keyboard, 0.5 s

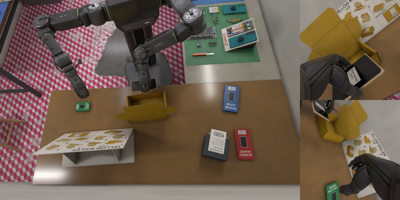R -477 942 452, -11 98 -19, 64 -8 -76, 55, tips 13 5 104, 18 73 105, 3 73 105, -11 74 102, -23 76 91. L -144 974 490, -7 100 -3, -10 2 99, 68, tips 12 3 105, 17 -77 106, 4 -77 105, -11 -77 102, -23 -74 92. Base. Camera 1089, -10 92 38, 99 11 0

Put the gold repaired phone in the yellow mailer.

R> x1 L> d10 f20 s98 x15
